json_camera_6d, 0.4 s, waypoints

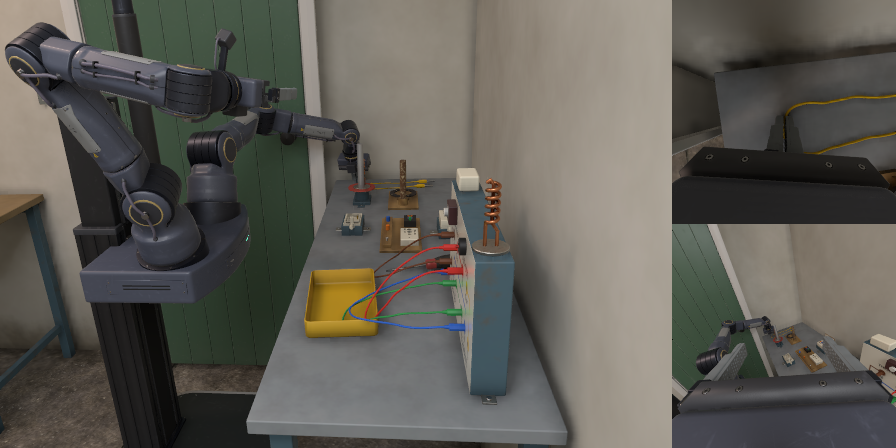R -138 -261 1090, 43 -22 88, 90 22 -38, 110. L 82 -156 2105, 17 73 66, 95 7 -31, 2. Base. Camera 625, -5 -93 -36
{"right": {"position": [-0.138, -0.261, 1.090], "rotation": [0.109, -0.950, -0.293, 0.897, 0.221, -0.383], "gripper": 0.110}, "left": {"position": [0.082, -0.156, 2.105], "rotation": [0.271, -0.679, 0.683, 0.948, 0.066, -0.311], "gripper": 0.002}, "base": [0.000, 0.000, 0.000]}

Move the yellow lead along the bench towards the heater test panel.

{"right": {"position": [-0.138, -0.261, 1.090], "rotation": [0.108, -0.950, -0.293, 0.897, 0.221, -0.383], "gripper": 0.110}, "left": {"position": [0.079, -0.296, 2.045], "rotation": [0.270, -0.678, 0.683, 0.948, 0.064, -0.312], "gripper": 0.000}, "base": [0.000, 0.000, 0.000]}
